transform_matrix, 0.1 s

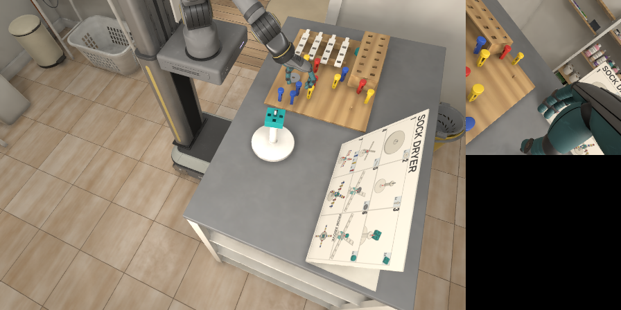R 481 -139 1041, 0 0 -100, 99 14 0, 42, tips 13 12 105, 18 67 106, 4 67 105. Base. Camera 595 -787 1717, -26 43 -87, 91 40 -7
matrix: -0.138 0.990 0.000 0.481 0.990 0.138 -0.004 -0.139 -0.004 -0.001 -1.000 1.041; gripper: 0.042; thumb: 0.013 0.012 0.105; index: 0.018 0.067 0.106; middle: 0.004 0.067 0.105
base: 0.000 0.000 0.000

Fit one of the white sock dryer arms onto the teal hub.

matrix: -0.121 0.993 0.000 0.497 0.993 0.121 -0.005 -0.069 -0.005 0.000 -1.000 1.029; gripper: 0.040; thumb: 0.013 0.013 0.105; index: 0.018 0.066 0.105; middle: 0.004 0.066 0.105
